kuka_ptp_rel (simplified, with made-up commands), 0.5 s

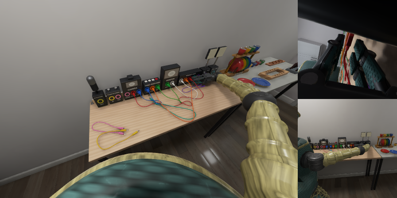R joints 83 37 71 37 9 -107 -20, 894 -336 900, -28 96 -2, 1 -2 -100, 23. Torso joints 566. Base. Head 5 46. Camera 131 6 1416, 70 6 -72, 8 -100 0

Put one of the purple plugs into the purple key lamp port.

PTP_REL {A1 1.58, A2 2.70, A3 -0.19, A4 1.77, A5 0.60, A6 1.93, A7 0.80}
GRIP(34.0)
